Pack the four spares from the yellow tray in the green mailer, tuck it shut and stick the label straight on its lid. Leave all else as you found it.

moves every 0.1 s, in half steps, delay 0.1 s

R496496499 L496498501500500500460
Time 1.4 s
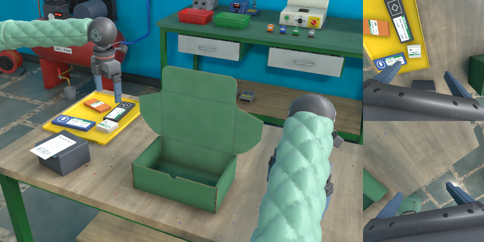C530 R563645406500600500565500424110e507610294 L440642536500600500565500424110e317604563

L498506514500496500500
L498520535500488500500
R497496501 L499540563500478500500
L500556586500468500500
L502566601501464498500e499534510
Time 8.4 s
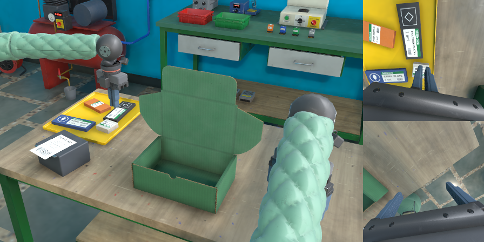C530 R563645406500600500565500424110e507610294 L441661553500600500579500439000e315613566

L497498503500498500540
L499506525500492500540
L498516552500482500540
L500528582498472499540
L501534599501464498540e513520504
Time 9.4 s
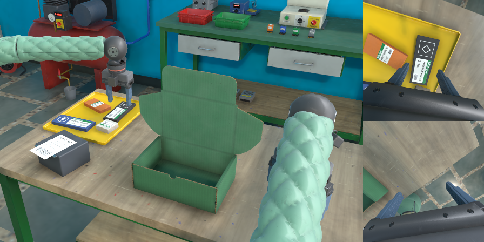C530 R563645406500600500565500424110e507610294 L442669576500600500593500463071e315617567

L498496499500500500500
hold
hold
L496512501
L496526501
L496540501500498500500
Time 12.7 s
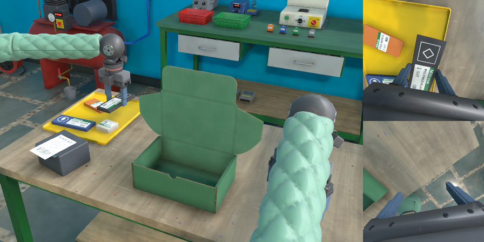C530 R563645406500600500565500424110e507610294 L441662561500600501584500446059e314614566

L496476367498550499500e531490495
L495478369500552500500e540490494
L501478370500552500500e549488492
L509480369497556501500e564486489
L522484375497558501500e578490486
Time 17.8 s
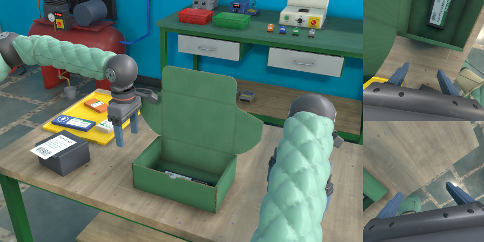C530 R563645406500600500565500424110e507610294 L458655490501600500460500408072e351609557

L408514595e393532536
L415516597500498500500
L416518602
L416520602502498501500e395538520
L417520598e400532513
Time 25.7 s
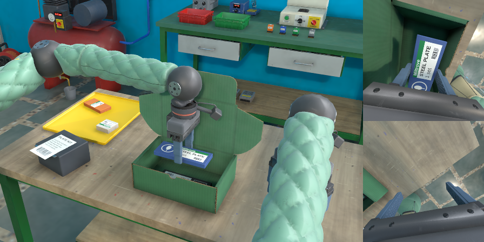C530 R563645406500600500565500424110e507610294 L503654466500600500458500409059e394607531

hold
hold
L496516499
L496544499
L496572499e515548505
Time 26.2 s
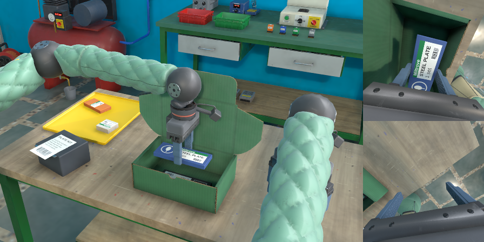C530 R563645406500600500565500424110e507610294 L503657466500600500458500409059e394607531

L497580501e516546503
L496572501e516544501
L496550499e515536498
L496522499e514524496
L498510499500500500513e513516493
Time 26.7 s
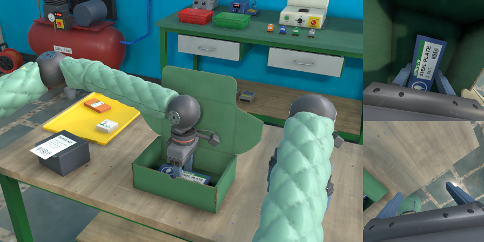C530 R563645406500600500565500424110e507610294 L503676466500600500458500409059e395616533

hold
L496496501
hold
hold
hold
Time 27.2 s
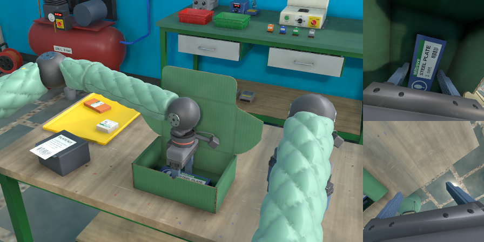C530 R563645406500600500565500424110e507610294 L503676466500600500458500409072e395617534

hold
L498496499
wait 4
L498498499
hold
hold
hold
L496476499
L496452501
L487428502
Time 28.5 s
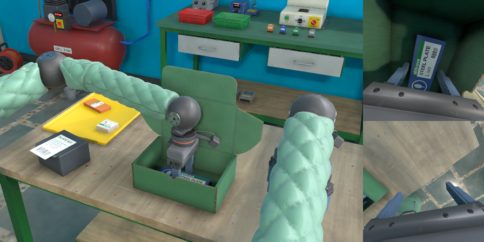C530 R563645406500600500565500424110e507610294 L503674466499600500458499409072e395617533

L473422506500500500495e487468500
L443430514500502500500e467470517
L416444522500504500500e447480536
L390464529500506500500e428490551
L379470533500506500500e415494557
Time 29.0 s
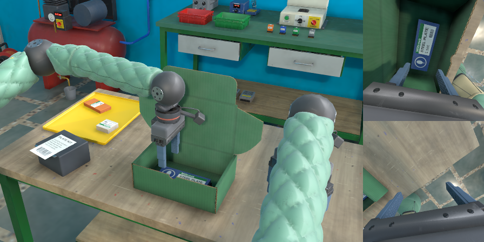C530 R563645406500600500565500424110e507610294 L490658469500600500456500410067e386608538

L376478541500508500500e408502559
L383482552499508502500e407510557
L393488569499508502500e401514555
L401490582499506502500e398520552
L409494597499506502500e395524549
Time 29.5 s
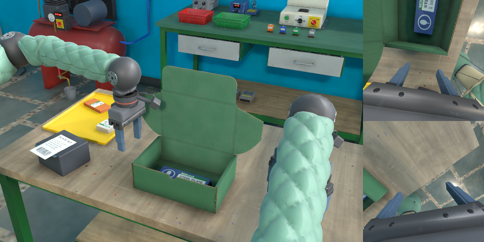C530 R563645406500600500565500424110e507610294 L462654482500600500450500413067e360607553

L415496605499506502500e396528543
L417498610500508500500e393532540
L422500610500508500500e398534533
L426500611500506500500e402532526
L430502610500506500500e408532519
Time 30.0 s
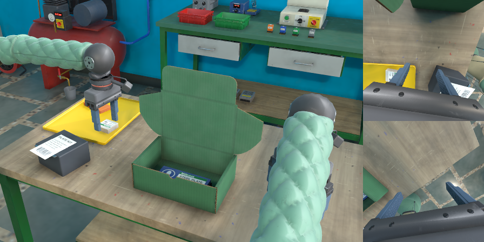C530 R563645406500600500565500424110e507610294 L441654510500600499445500417067e330613564

L440508613502506501500e417534516
L448514618502506501500e429534511
L457520625500506500500e436534509
L463524625500508500500e450534507
L469526625502508501500e463530505
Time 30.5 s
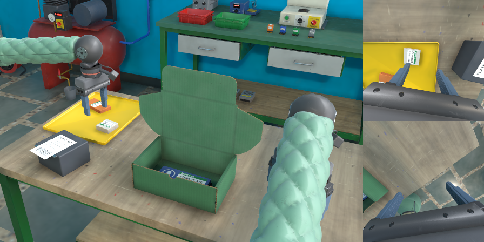C530 R563645406500600500565500424110e507610294 L427657540500600499440499420067e306621568

L471528627502506501500e465530504
L473528628500506500500e476528503
L470528629500506500500e482526503
L473526621502506501500e487520502
L475524607503506499500e495520503
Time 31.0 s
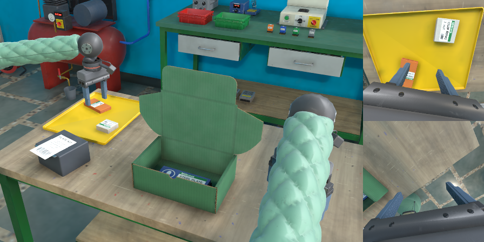C530 R563645406500600500565500424110e507610294 L420665572500600499436499424067e295628568

L483518583e499514502
L488510553
L495500524502502501500
hold
hold
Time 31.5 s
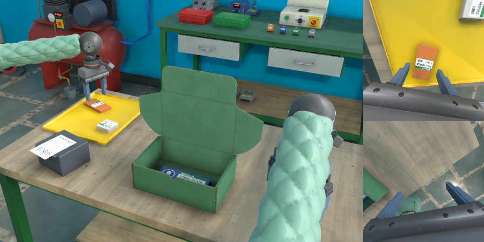C530 R563645406500600500565500424110e507610294 L417669588500600499433499426067e292630568

L499498497
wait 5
L499496497
hold
hold
L498498499
hold
L498506499
L499518497
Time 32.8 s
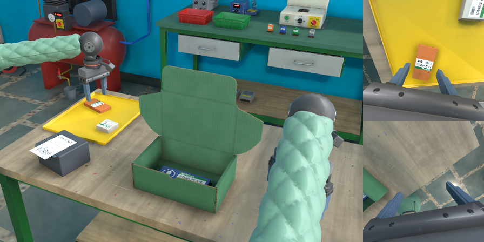C530 R563645406500600500565500424110e507610294 L417669588500600500433499426067e293630568

L499532497501500498500
L499540497
L499540497500500500496
L499530497
L499518497
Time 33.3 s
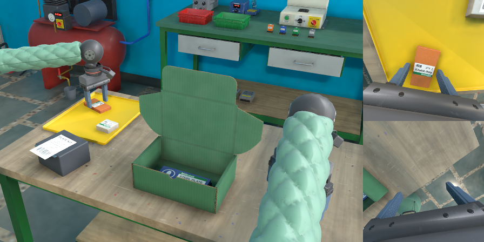C530 R563645406500600500565500424110e507610294 L417677587500600500433500426067e292634569

L498506499501500498496
hold
L498498499500500500496
hold
L498498499500500500496
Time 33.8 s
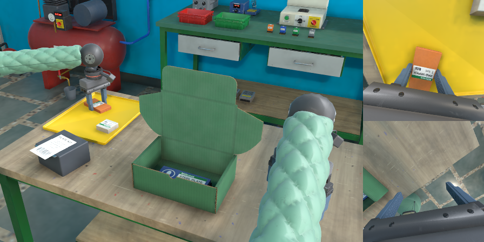C530 R563645406500600500565500424110e507610294 L417680587500600500433500426055e292635569

hold
L498496499
L499482497500500500496
L499462496e515486500
L508450467500498500505e519480500
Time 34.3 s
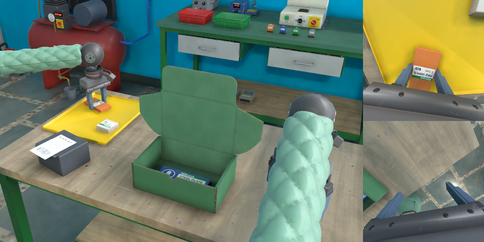C530 R563645406500600500565500424110e507610294 L417678587500600500433500426054e292634569

L520450429500496500500e534476500
L533458395500494500500e544482501
L539462376500492500500e550480501
L541470370500492500500e556482501
L540472372498494499500e565482499
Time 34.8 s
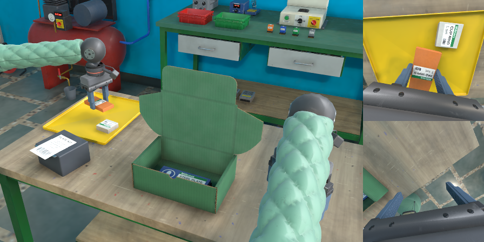C530 R563645406500600500565500424110e507610294 L425667565500600501437501422053e298628569

L540470372498494499500e570482499
L538470371498492499500e573476495
L538470371498492499500e578474493
L538470371498492499500e585472489
L540472372498494499500e593472485
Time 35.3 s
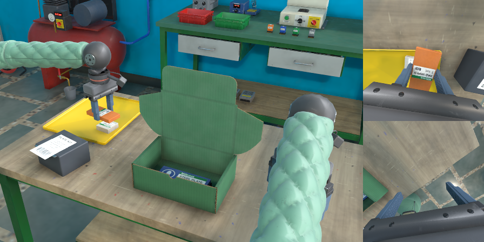C530 R563645406500600500565500424110e507610294 L436660532500600500442500419053e313622568

L542474373500494500500e596470482
L551476376500492500500e608474477
L557480384498492499500e612474470
L573488389498492499500e620480464
L585492403498494499500e624484457
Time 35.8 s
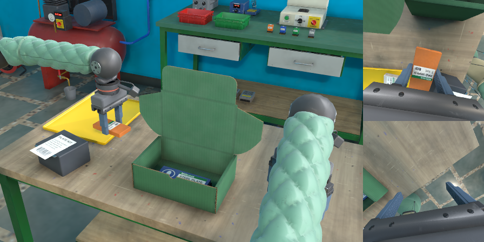C530 R563645406500600500565500424110e507610294 L451655498500600500448500415053e342611561

L600496414500492500500e631490451
L611496426501492498500e631492444
L616498431501492498500e628498437
L616496436499494497500e624500432
L620498437499494497500e624504426
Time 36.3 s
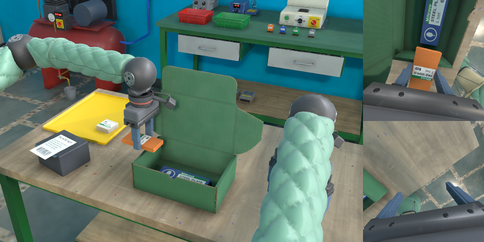C530 R563645406500600500565500424110e507610294 L477655480499600500453500412053e367608550

L617496440501492498500e617504421
L602496448501492498500e603508425
L579496462e578510438
L546496479
L517496493501498498500
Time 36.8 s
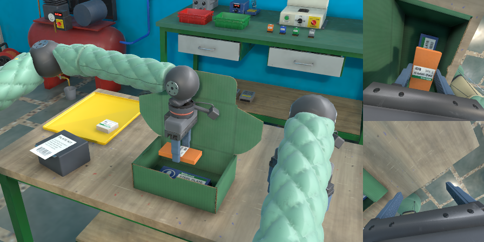C530 R563645406500600500565500424110e507610294 L503655467499600500458499409053e392607532

hold
hold
L498496499
hold
L498504499
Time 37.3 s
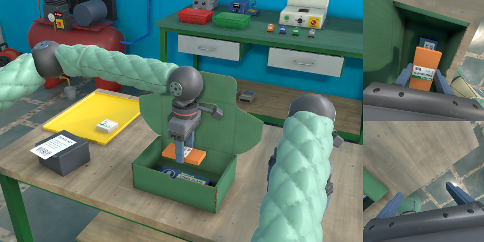C530 R563645406500600500565500424110e507609294 L504655466500600500459500409053e394607530

L496522501
L495544503
L497564501e514540502
L498574499e516544501
L498562499e515540500
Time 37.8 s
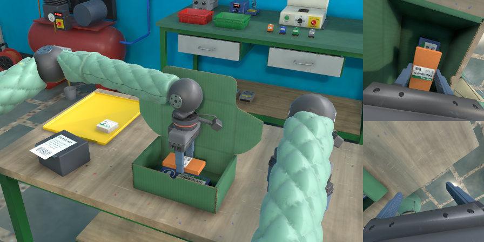C530 R563645406500600500565500424110e507609294 L504665466500600500459500409053e395612532

L498538499e513530498
L496518501
L496506499500500500514
hold
hold
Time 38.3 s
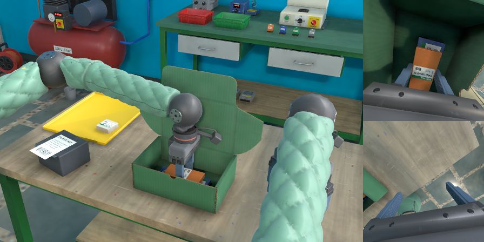C530 R563645406500600500565500424110e507610294 L504673466500600500459500409053e396616533

hold
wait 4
L496496501
L495496503
hold
hold
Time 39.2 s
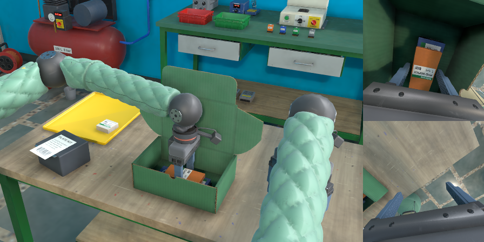C530 R563645406500600500565500424110e507610294 L504673466500600500459500409067e396616533

hold
L498474499
L496450501
L484426505
L467422511500502500500e482470505
L438430525e459472525
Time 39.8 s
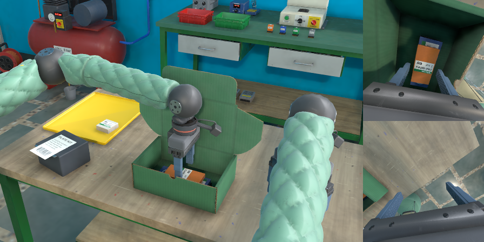C530 R563645406500600500565500424110e507610294 L503665467500600500459500409067e394613533

L410448539500504500500e436482545
L386466550e414494561
L374472555500504500500e402498566
L375478559500504500500e399506563
L377480564500504500500e394508559
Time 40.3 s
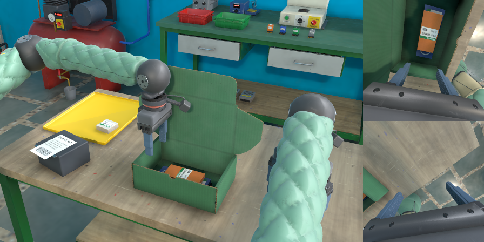C530 R563645406500600500565500424110e507610294 L480653476501600500456500410067e374606545

L383484574499504502500e390516556
L388488584499504502500e387520553
L405500596499504502500e393530546
L419510607499504502500e400536540
L433524613499506502500e410544535
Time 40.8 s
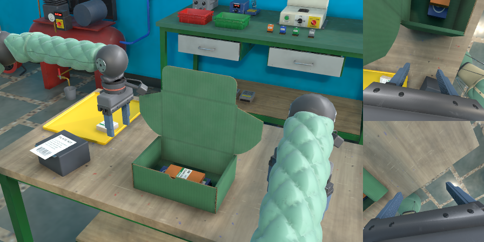C530 R563645406500600500565500424110e507610294 L452650496501600500453500412067e343609560

L445534621e415546530
L457546623500504500500e428548524
L463552625502504501500e435548520
L469552618502504501500e447544515
L472546609500504500500e457540512
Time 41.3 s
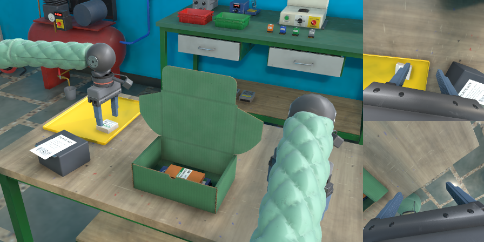C530 R563645406500600500565500424110e507610294 L439660526500600499449500414067e320620567

L479536581e470530508
L484522552
L492508525
L496500507
hold
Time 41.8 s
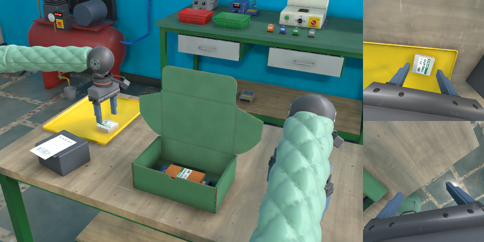C530 R563645406500600500565500424110e507610294 L435669545500600499448499415067e311626568

hold
hold
L497512501502502501500
L497526501
L498540499
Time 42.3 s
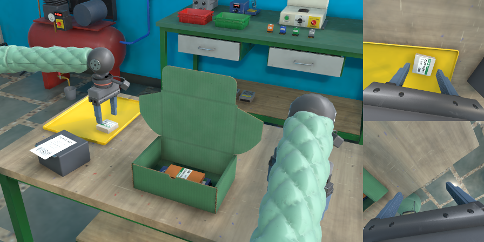C530 R563645406500600500565500424110e507610294 L435670545500600500447500415067e311626569

L497542501501500498496
L497536501
L496524501
L496510499500500500496
hold
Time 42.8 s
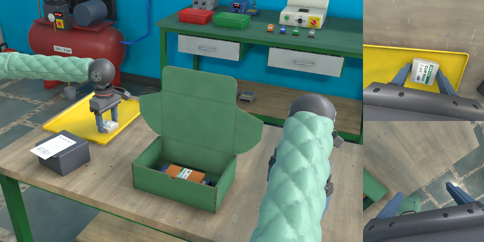C530 R563645406500600500565500424110e507610294 L435679545500600500447501415059e310630569

L498498499500500500496
hold
L497498501500500500496
hold
L497498501500500500496
hold
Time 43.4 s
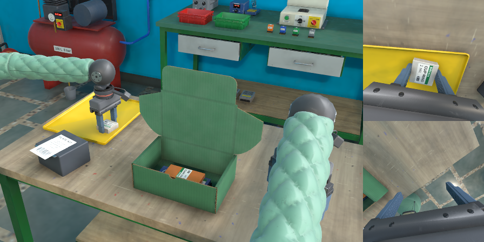C530 R563645406500600500565500424110e507610294 L435679545500600500447500415056e310631569

L498500499500500500505
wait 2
L498480499e513490498
L499458491
L507444458
L515446419500498500500
L524454390500496500500e568470490
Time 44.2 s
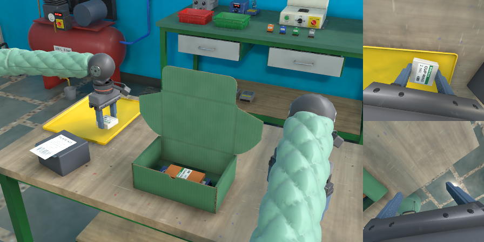C530 R563645406500600500565500424110e507610294 L436672540500600501447500415055e312627569

L529456375500496500500e575466488
L532462372500496500500e584468484
L536462373498496499500e590468480
L544464380498496499500
L554466387498496499500
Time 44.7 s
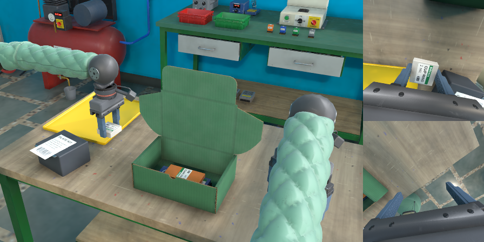C530 R563645406500600500565500424110e507610294 L445662509500600501450501413055e330618565

L569468392500496500500e619472460
L582472404500496500500e622474452
L596478413499496497500e626480445
L605484424499496497500e625490441
L613490435501496498500e622496438
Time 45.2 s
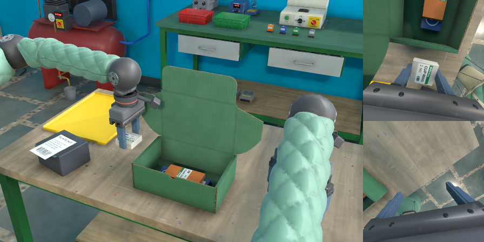C530 R563645406500600500565500424110e507610294 L466656483500600500454500411055e358610555

L617494442501496498500e622502431
L620498445501496498500e617506426
L617498448501496498500e610508423
L597498459501496498500e593510431
L572496470e570510444
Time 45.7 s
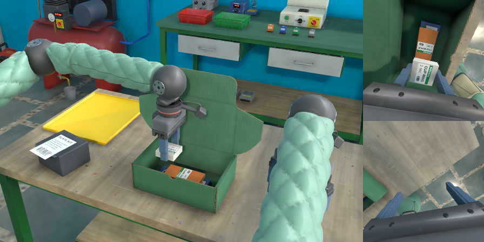C530 R563645406500600500565500424110e507610294 L496655469499600501457500410055e386608537

L536496486
hold
hold
hold
L498516499
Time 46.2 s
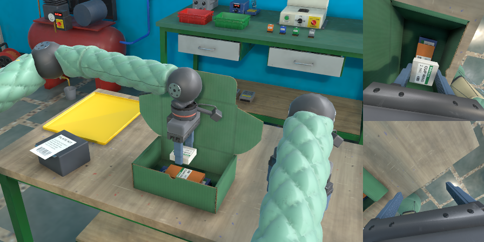C530 R563645406500600500565500424110e507610294 L503655466500600501457501410055e394608531

L498536499
L497554501
L497556503e514538502
L497550501e513532500
L496534499e511522497
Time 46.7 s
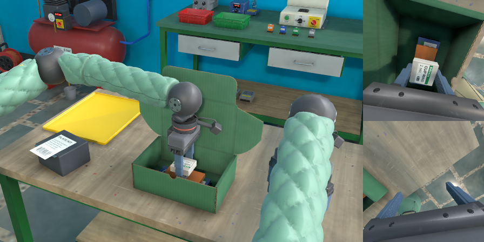C530 R563645406500600500565500424110e507610294 L504666466500600501457501410055e395613532

L496516499
L498506499500498500514
hold
hold
hold
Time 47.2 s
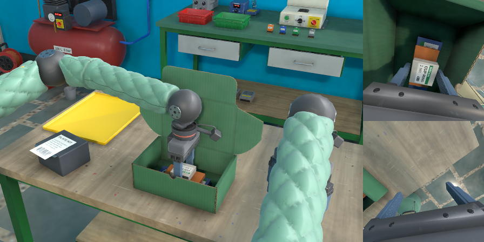C530 R563645406500600500565500424110e507610294 L504670466500600501458501409070e396615532

hold
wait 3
L496496501
hold
L496496499
hold
